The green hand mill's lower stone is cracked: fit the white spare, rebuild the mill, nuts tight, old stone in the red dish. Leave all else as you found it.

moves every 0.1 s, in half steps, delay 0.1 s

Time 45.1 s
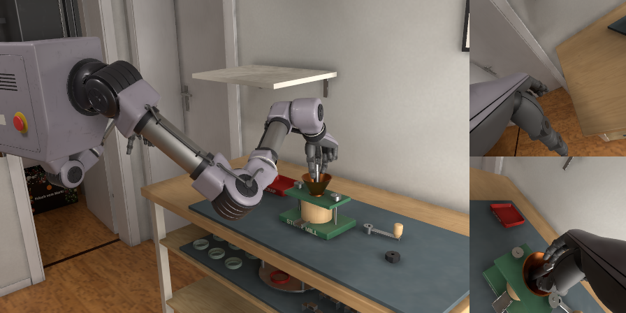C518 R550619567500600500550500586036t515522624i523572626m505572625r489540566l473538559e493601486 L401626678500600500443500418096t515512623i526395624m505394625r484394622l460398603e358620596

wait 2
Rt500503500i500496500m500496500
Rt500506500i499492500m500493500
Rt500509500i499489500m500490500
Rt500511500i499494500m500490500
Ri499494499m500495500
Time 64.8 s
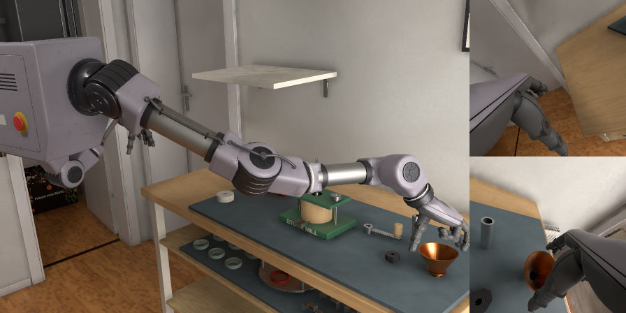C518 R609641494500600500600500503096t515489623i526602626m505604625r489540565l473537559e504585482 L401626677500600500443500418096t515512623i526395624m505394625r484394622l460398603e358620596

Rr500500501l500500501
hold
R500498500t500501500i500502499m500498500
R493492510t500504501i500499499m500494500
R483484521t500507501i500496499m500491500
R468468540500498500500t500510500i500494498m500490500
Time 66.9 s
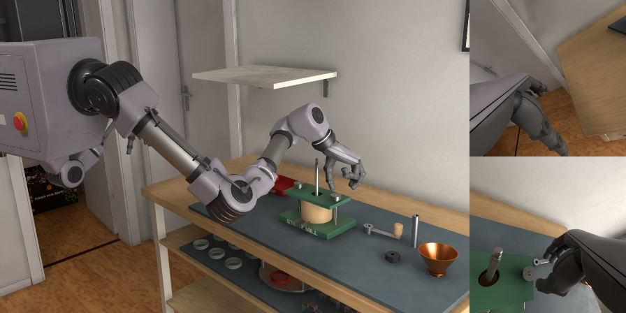C518 R564623552500600500599500517041t515519624i523574625m505575625r489540566l473537560e488607492 L401626678500600500443500418096t515512623i526395624m505394625r484394622l460398603e358620596

R493506510
R496502504
hold
R500500500
hold
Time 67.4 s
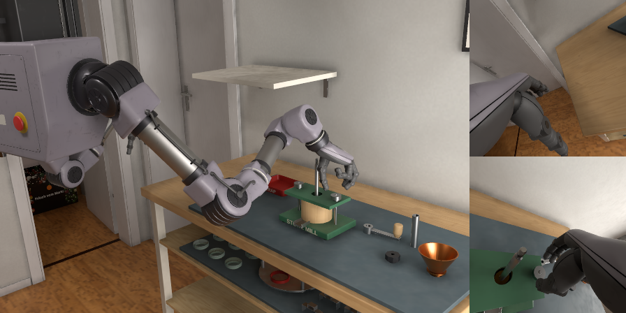C518 R562624554500600500599500517041t515519624i523574625m505575625r489540566l473537560e487608493 L401626678500600500443500418096t515512623i526395624m505394625r484394622l460398603e358620596

hold
R500510500
R500522500
R498530500
R498530500
R500524498
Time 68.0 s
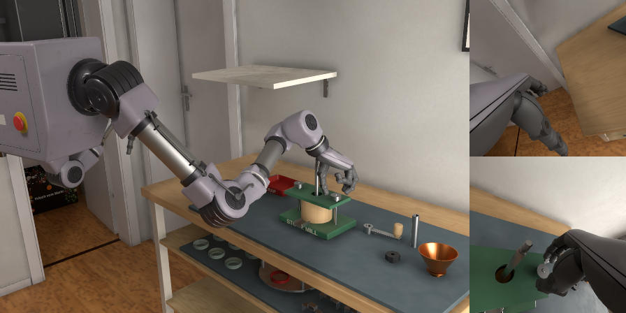C518 R562629554500600500599500517041t515519624i523574625m505575625r489540566l473537560e486609493 L401626678500600500443500418096t515512623i526395624m505394625r484394622l460398603e358620596

R500516498
R500508500
hold
hold
R500500500
hold
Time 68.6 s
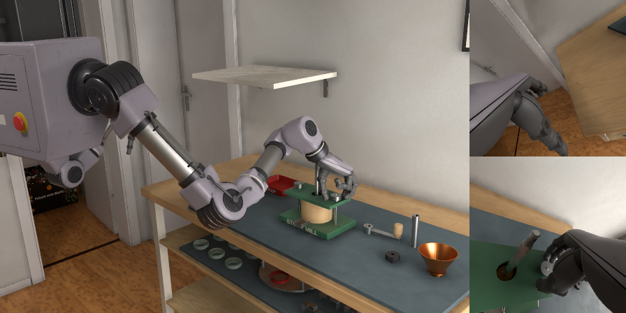C518 R562632554500600500599500517041t515519624i523574625m505575625r489540566l473537560e484610493 L401626678500600500443500418096t515512623i526395624m505394625r484394622l460398603e358620596

hold
Rt500504500i500497500m500497500
Rt500507500i499493500m500493500
Rt500510500i499491500m500490500
Rt500511500i499490500m500489500
Rt501510498i500495499m500496499r500500499l500500499
Rt502524491i499489496m500491495r500500497l500500498
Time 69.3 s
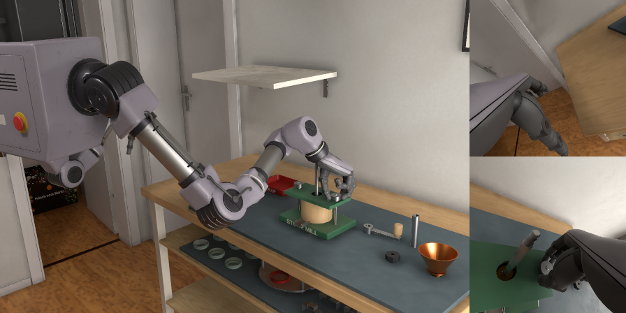C518 R562632554500600500599500517024t515527625i522566626m505565626r489540566l473537559e484610493 L401626678500600500443500418096t515512623i526395624m505394625r484394622l460398603e358620596

Rt505539481i499482493m500484491l500500497
Rt505540480i498480492m500482491r500500497
Rt506540480i498478492m500481491r500500497l500500498
Rl500500498
R502498500500482500500r500500497l500500498
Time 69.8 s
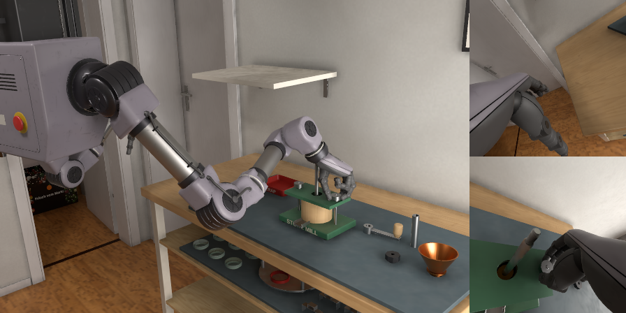C518 R562632554500600500599500517020t514530624i522565625m505564624r489540561l473537556e484610493 L401626677500600500443500418096t515512623i526395624m505394625r484394622l460398603e358620596

R502498500500454500500m500482492r500500497l500500498
R502498500500430500500t506538482i498479493m500483493l500501498
R502498500502422500500t505536483i498480493r500501497l500501498
R500498500502422500500t505535484i498481493m500484493l500501498
R500498500502422500500t505533486i499482494m500486494l500501498
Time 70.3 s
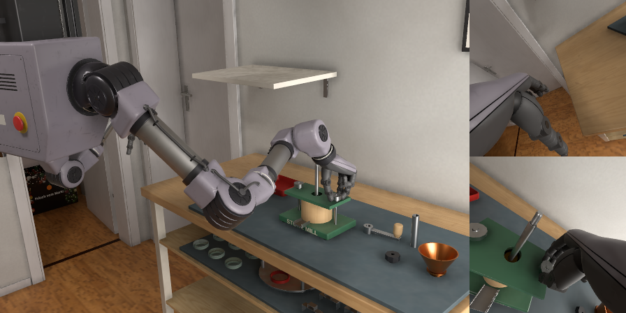C518 R562632554500600500575500566020t515530624i522565625m505564624r488541557l473538553e491600477 L401626677500600500443500418096t515512623i526395624m505394625r484394622l460398603e358620596

R500500502502422500500t505531487i499483494r500501499
R500500502502422500500t504530488m500487495r500502499l500501499
R500498502502440500500t504529489i499484495m500488495l500501499
R500498502502468500500
Rt504529489i499485495
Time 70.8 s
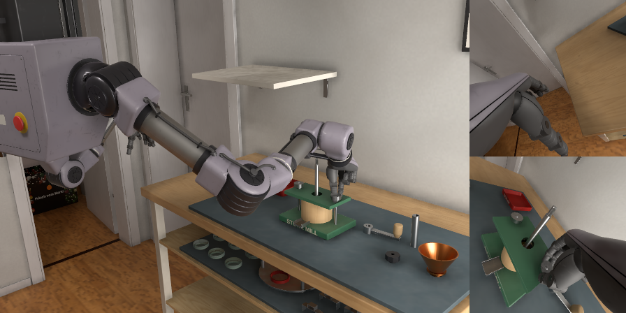C518 R562632554500600500529500596021t515529624i522565625m505564625r488543556l472540551e497592475 L401626677500600500443500418096t515512623i526395624m505394625r484394622l460398603e358620596

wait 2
Rt502515496i499492498m500494498
Rt500501500i500499500m500499500
Rt500499500i500501500m500501500
Ri500501500
Rt500500499i500501500m500501500
Ri500502500m500501500
Rt500497500i500505500m500505500
Rt500492500i501508500m500510500r500498505l500499504
Rt501488500i501510500m500512500r500497506l501498506
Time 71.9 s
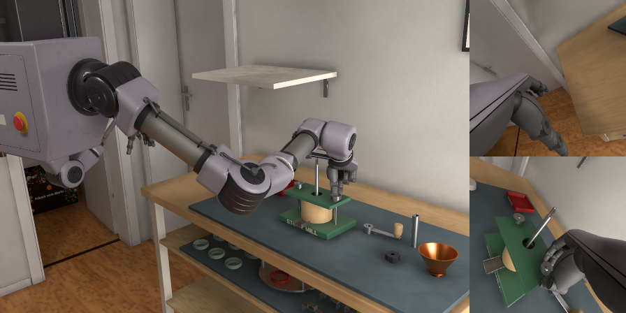C518 R562632554500600501529499596030t515524624i522570625m505568625r488543556l472540551e497592475 L401626678500600500443500418096t515512623i526395624m505394625r484394622l460398603e358620596

Ri501509500m500510500r500498507l501498507
Rt500495500i500505500m500505500r500499506
Rl500500503
hold
Rr500500501
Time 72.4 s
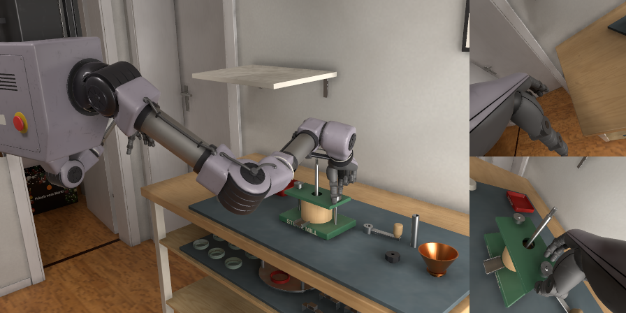C518 R562632554500600501529499596051t515514624i523579626m505580625r489540565l473538559e497592475 L401626678500600500443500418096t515512623i526395624m505394625r484394622l460398603e358620596

R502500504
R505500510
R515498515
R531498518
R537498526
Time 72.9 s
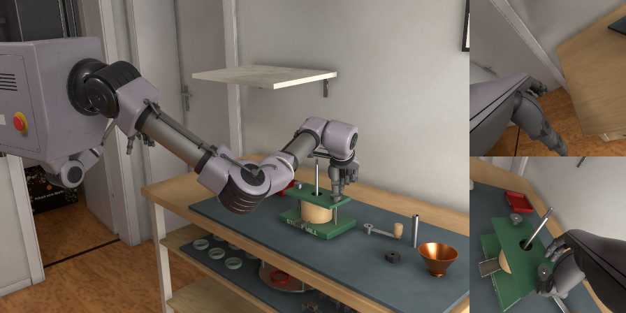C518 R565632556500600501529500596051t515514624i523579626m505580625r489540566l473538559e498594481 L401626678500600500443500418096t515512623i526395624m505394625r484394622l460398603e358620596

R530500540t500501500
R509500551
R487500551t502505500
R468500538t504506500
R455502516t506504500
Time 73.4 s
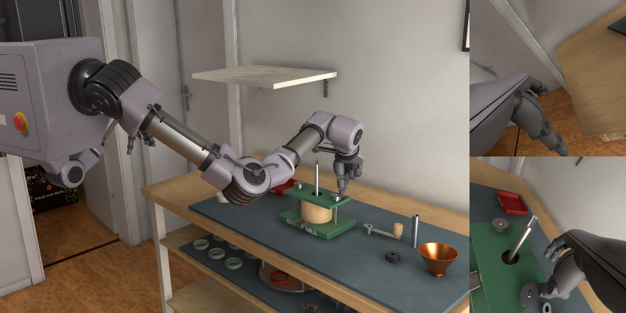C518 R566631567500600501529499596049t513515624i523579626m505580625r489540566l473538559e497598495 L401626678500600500443500418096t515512623i526395624m505394625r484394622l460398603e358620596

R459504486
R474500467t500499500
R494498458
R514500459t497495501
R534500468498500500500t496494501
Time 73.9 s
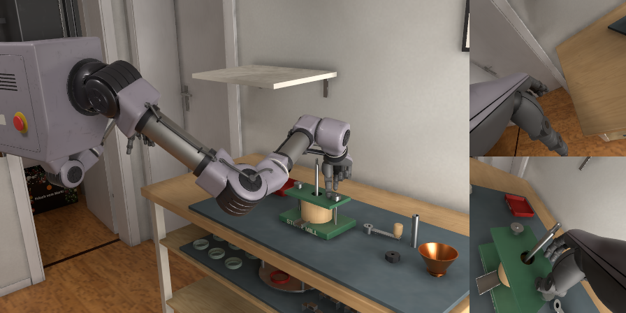C518 R560631561500600501529499596046t519519624i523579626m505580625r489540566l473538559e496598485 L401626678500600500443500418096t515512623i526395624m505394625r484394622l460398603e358620596

R547500486t493493500
R547496513t490498499
R534496536t492505499
R510498547t497507500
R486500543t500506500
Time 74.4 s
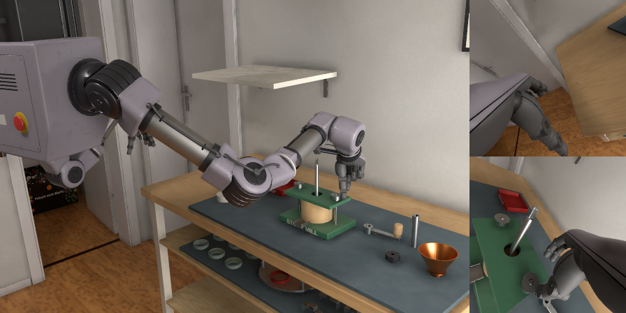C518 R569631564500600500529500596053t510511624i523579626m505580625r489540566l473538559e498596494 L401626678500600500443500418096t515512623i526395624m505394625r484394622l460398603e358620596

R470500528t502505500
R460502508t503503500
R461502486t504500500
R472500466
R492502458t503495501
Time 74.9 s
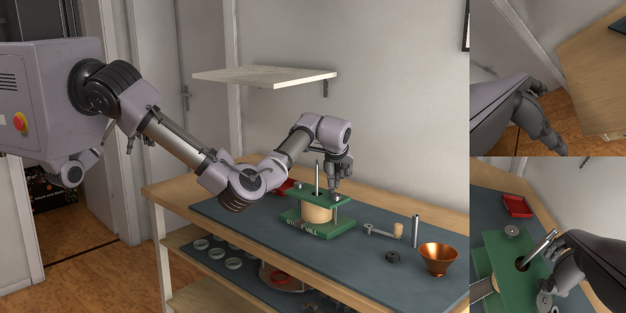C518 R560631565500600500529500596044t515520624i523579626m505580625r489540566l473538559e496599488 L401626678500600500443500418096t515512623i526395624m505394625r484394622l460398603e358620596

R514502455t501492501
R534502468t498491501
R547500484t494491500
R550496511t492496500
R536496534t492503500
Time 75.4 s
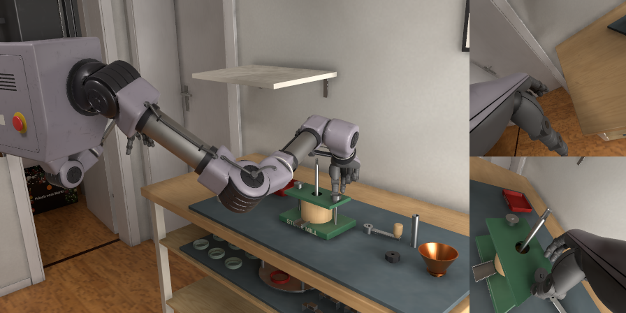C518 R567632559500600500529501596059t516505624i523579626m505580625r489540566l473538559e498595487 L401626677500600500443500418096t515512623i526395624m505394625r484394622l460398603e358620596

R510498547t495507500
R486500545t498510500
R468500530t502509500
R457500510t505507500
R459502486t506503500
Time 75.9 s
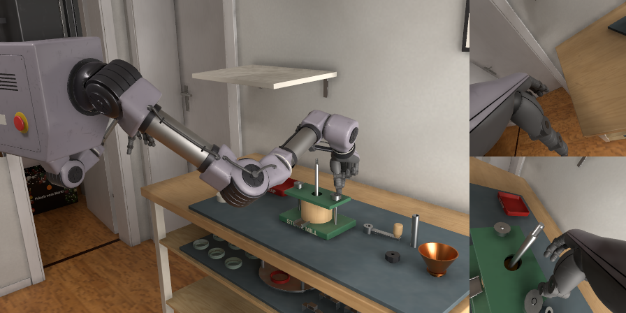C518 R564631567500600500529500596048t511517624i523579626m505580625r489540566l473538559e496599494 L401626678500600500443500418096t515512623i526395624m505394625r484394622l460398603e358620596

R472502466
R494502458t503497500
R516500457t501495501
R534500470t498493501
R549498487t494492501
